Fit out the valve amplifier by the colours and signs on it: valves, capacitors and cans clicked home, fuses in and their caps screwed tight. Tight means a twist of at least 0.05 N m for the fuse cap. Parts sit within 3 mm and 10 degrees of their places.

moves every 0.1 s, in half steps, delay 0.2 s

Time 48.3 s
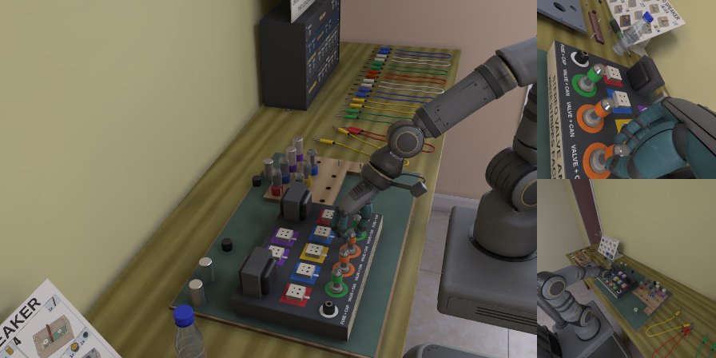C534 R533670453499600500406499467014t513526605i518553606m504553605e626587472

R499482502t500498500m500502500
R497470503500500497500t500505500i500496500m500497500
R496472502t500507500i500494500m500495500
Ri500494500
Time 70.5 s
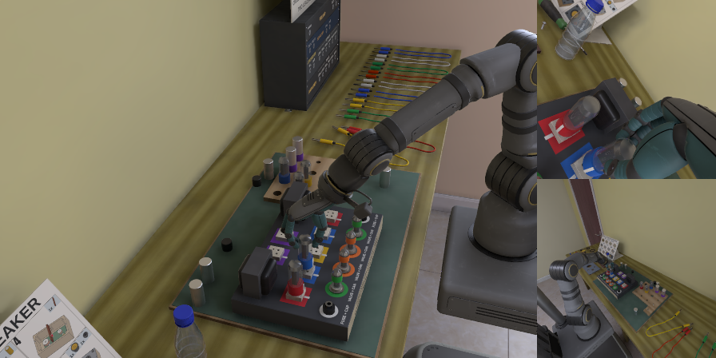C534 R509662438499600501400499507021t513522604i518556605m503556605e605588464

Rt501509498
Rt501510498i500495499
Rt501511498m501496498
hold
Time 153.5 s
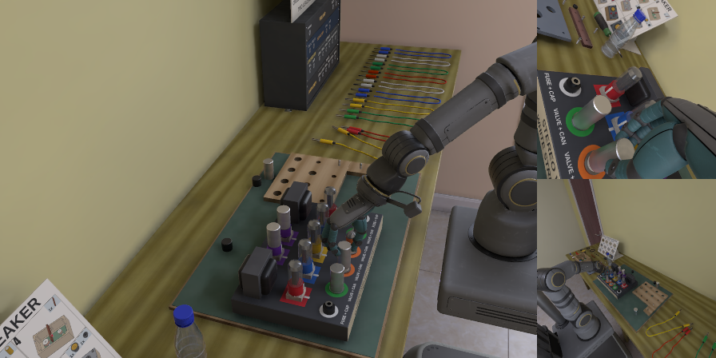C534 R528668439500600502401500483019t512523604i518555605m504555605e621586465

hold
Rt501508498i500495498m500497499
R499498502t500503500i500498500m500499500
Rt500499500i500501500m500501500
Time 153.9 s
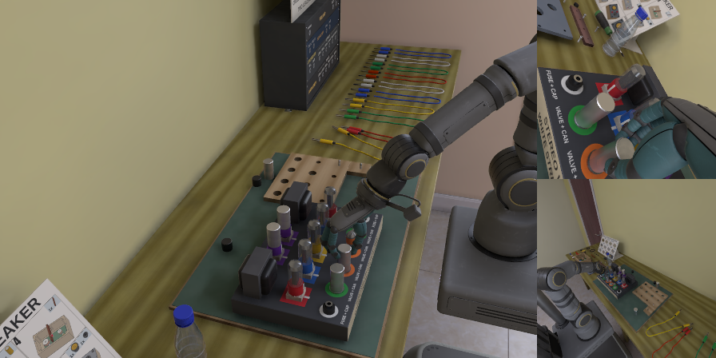C534 R528669439500600502401500483019t513523604i518555605m504555605e620586465

R499496502t500499500i500501500
R500494503t500498500i500502500m500502500
R500488503t500498500i500503500m500503500
R500474503497500500500t500497500m500503500
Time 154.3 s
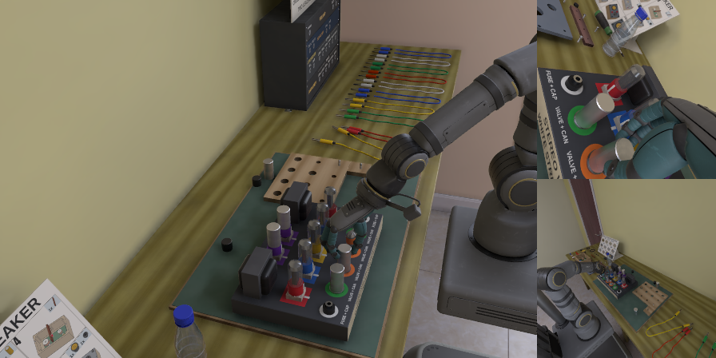C534 R528669439500600502401500483022t513521605i518557605m504556605e620586466

R503462503496500499500t500498500i500502500
R519466505
R535480508m500501500
R533500507
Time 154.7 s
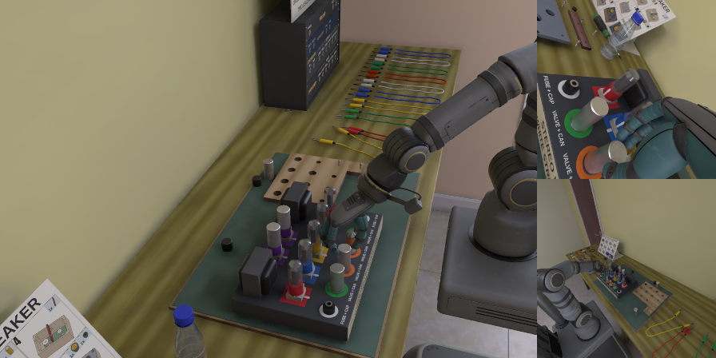C534 R528665440500600501401500483027t512519605i518559605m504559605e622587466

R522512505
R507518504
R502520504
R502524504i499501500
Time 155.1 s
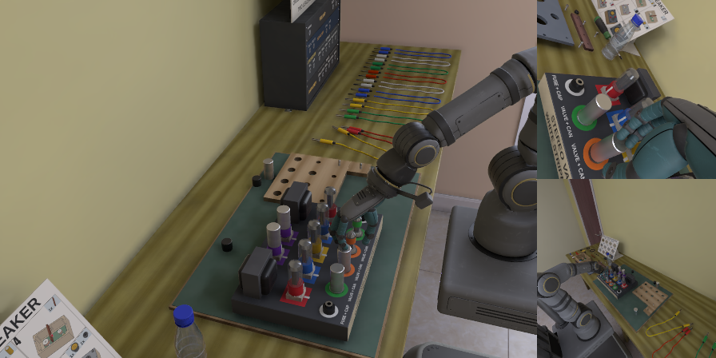C534 R533665440500600500401500483028t512519605i518559605m504560605e628587466

R499528504
Ri499502501m500501501
hold
Ri499504502m500503502
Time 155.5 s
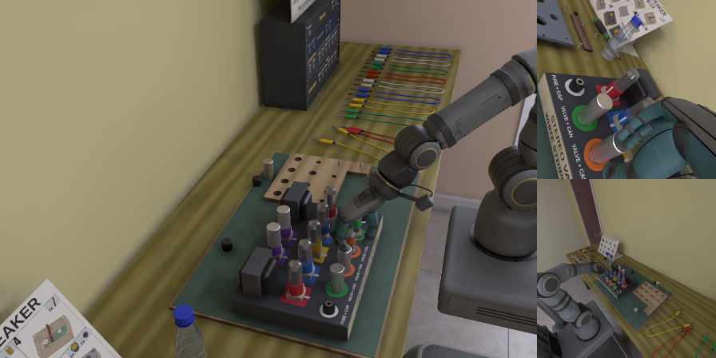C534 R533665440498600499401498483027t512519605i518558604m503559604e628587466

R503526505i499505502
Ri499506502m500504502
Rm500505502
R503522505t500498500i499509502m500507502
R503504505i499510502m500508502
R501482508i499510501
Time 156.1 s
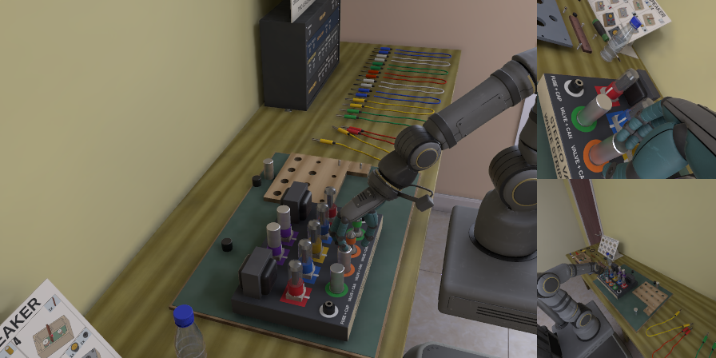C534 R533665440497600499402497483026t512519605i518557605m503558604e628587466

R493452533i500510501m501507502
R486426561
R482422594i501498500m500498500
R480438621i500495500m500496499
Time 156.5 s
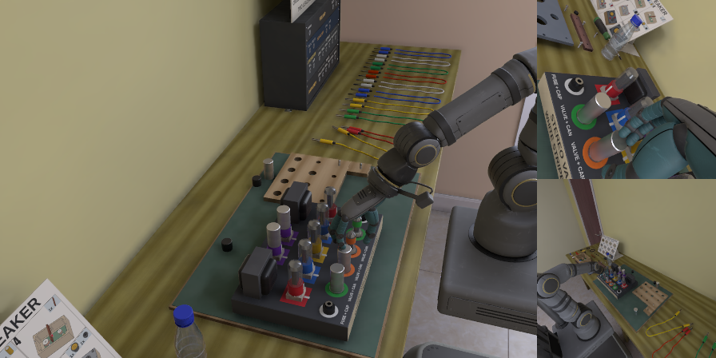C534 R533663442499600500401499483036t512517605i517566606m503565606e629587466

R479462638i500494499
R486480649m500498499
R494492654
R506496653
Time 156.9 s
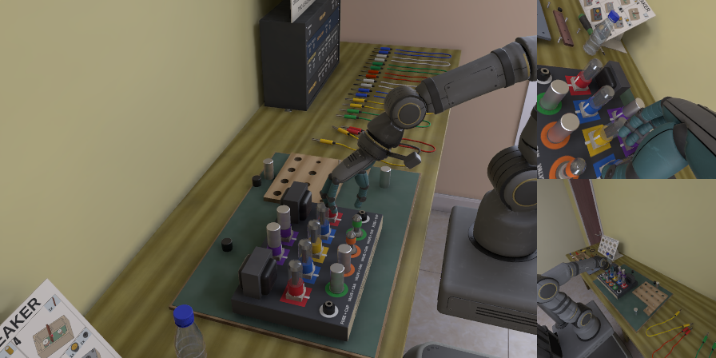C534 R530653458500600500401500483034t512517605i517564606m504563606e631588469

R521500650
R536502647
R554504641
R571510634
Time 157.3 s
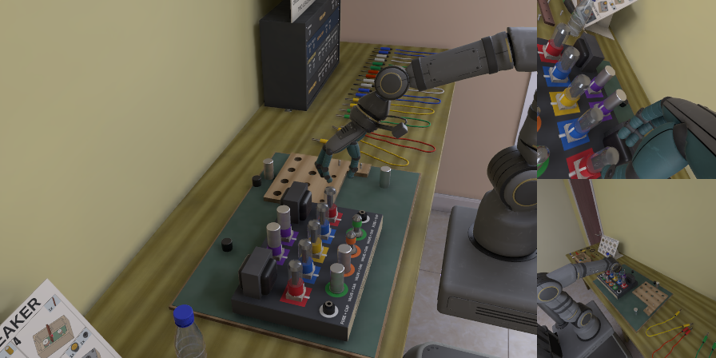C534 R531652484500600499401500483033t512517605i517562605m504562605e629587472

R584518624
R595528615
R599540606
R603552596
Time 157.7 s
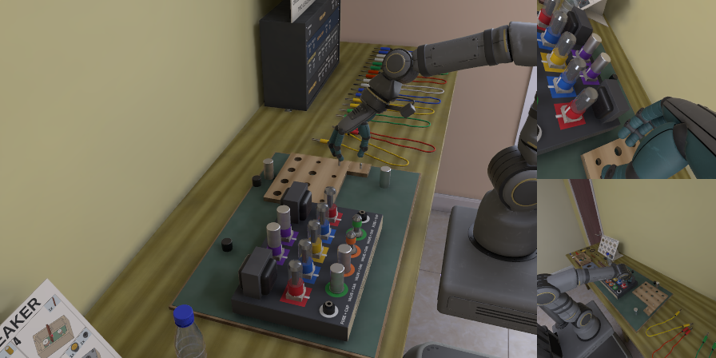C534 R540653503500600500401500483033t512517605i517562605m504562605e631588473

R597568583e491498505
R586580571
R562584551
R538576532
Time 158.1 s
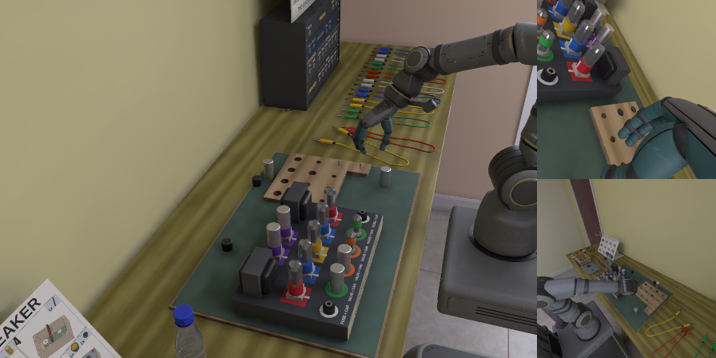C534 R555660518500600500401500483033t512517605i517562605m504562605e633588474

R518552515
R508528506
hold
R500504503
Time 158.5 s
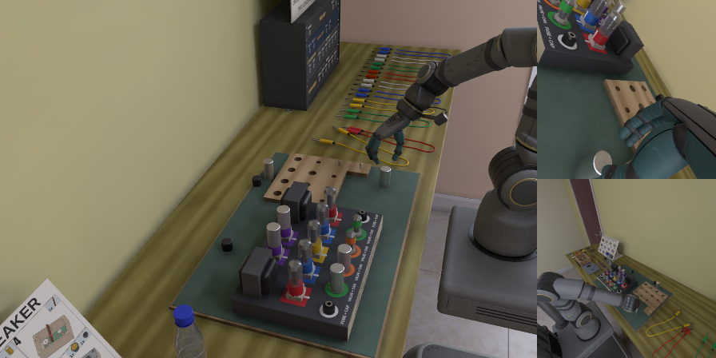C534 R564672525500600500401500483033t512517605i517562605m504562605e626587476

hold
hold
hold
hold
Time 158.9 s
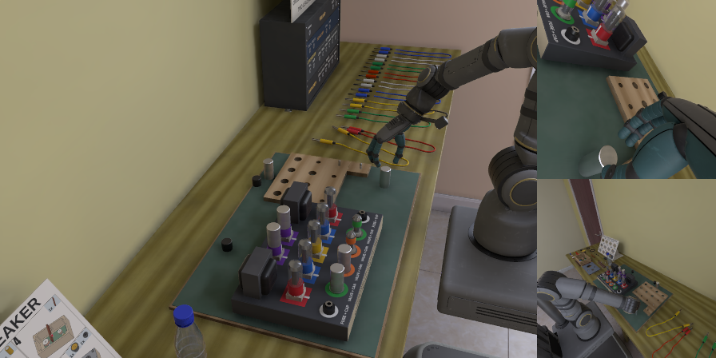C534 R564674525500600500401500483033t512517605i517562605m504562605e625587476

hold
R497500500
R496500499
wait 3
R500516500
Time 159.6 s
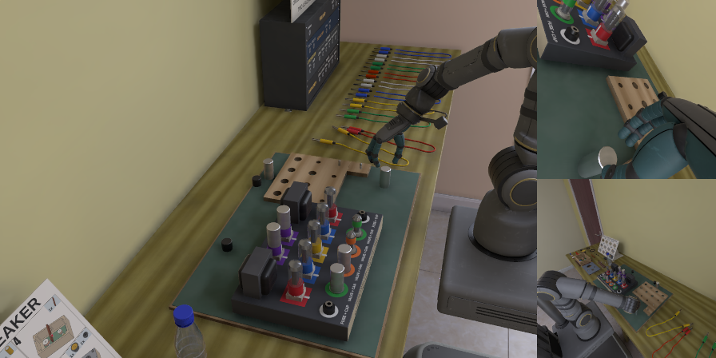C534 R564674525500600500401500483033t512517605i517562605m504562605e625587476

R500530500t500502500i500498500m500497500
R500542500t500505500i500496500m500495500
R499544502i500496500m500495500
R500534503t500505500i500496500m500495500
Rt500505500i500496500m500495500
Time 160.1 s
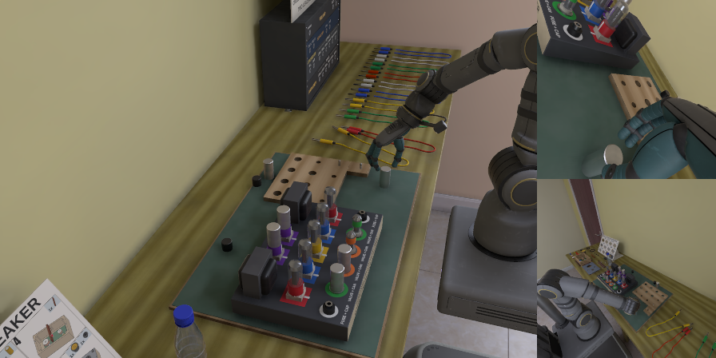C534 R564677525500600500401500483029t512518605i517560605m504560605e622587477

Ri500496500m500495500
Rt500499500i500496500m500500499
R500502500t500503499i500499500m500499499
Rt501508498i500497499m500498499
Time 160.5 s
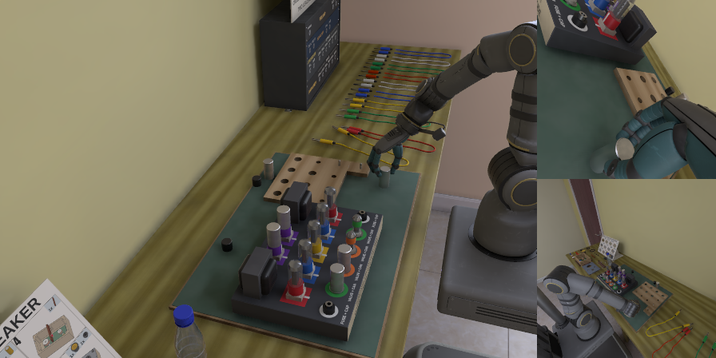C534 R564681525500600500401500483021t513522605i517556605m504555606e617587477

Rt501513496i500496498m500496499
Rt501512497i500495498
R498498499i500494499
R497478497i500494499m500495499
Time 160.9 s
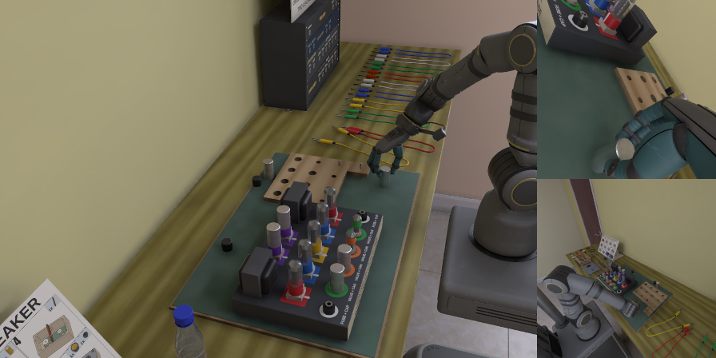C534 R564681525500600500401500483020t513523604i518555605m504555605e617587477

R492452494
R481418482499498502500
R468394466
R452388445500496500500
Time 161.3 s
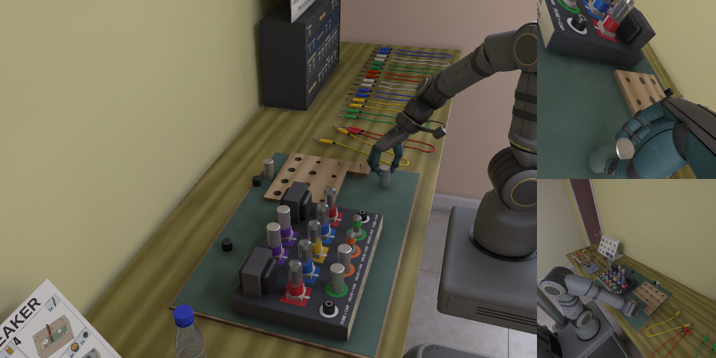C534 R563679525500600500401500483019t513524604i518556605m503555606e620587477

R438392425500496500500
R427406406500496500500
R423422392500496500500
R426438379500496500500
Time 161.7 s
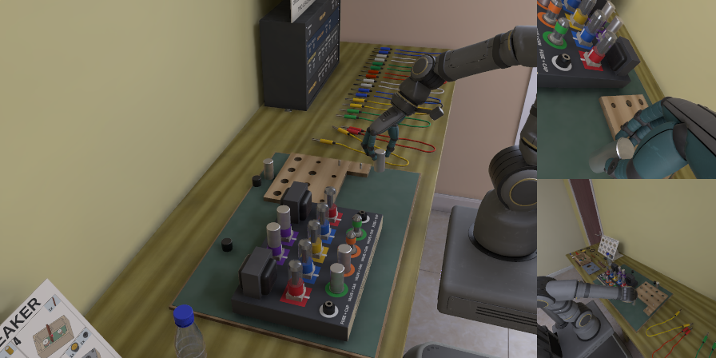C534 R557663517500600500402500481019t513524604i518556605m503555606e634588474

R432454369500496500500
R442468361499496502500
R452480354499494502500
R464496353
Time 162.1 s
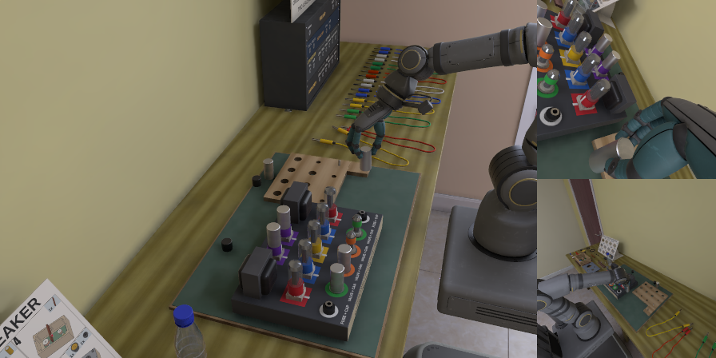C534 R544651497500600501402501479019t513524604i518556605m503555606e638589470

R473512358497496500500
R481528385497496500500
R490538419
R496532455
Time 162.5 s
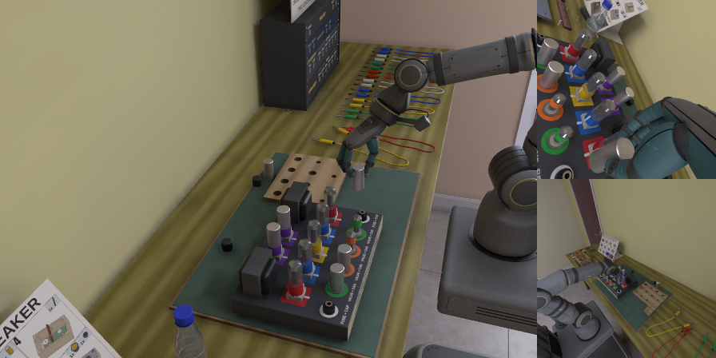C534 R539650477500600501403500477019t513524604i518556605m503555606e639589469

hold
hold
R498502499
hold
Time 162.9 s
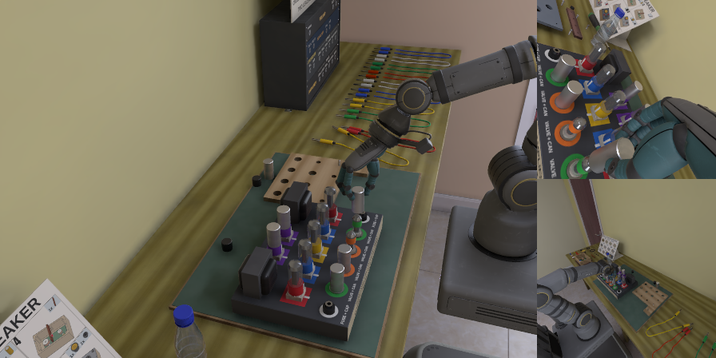C534 R538655466500600500403500475019t513524604i518556605m503555606e638589468

hold
R499504502502500504500
R499506502503500505500
R500510503
R499512502
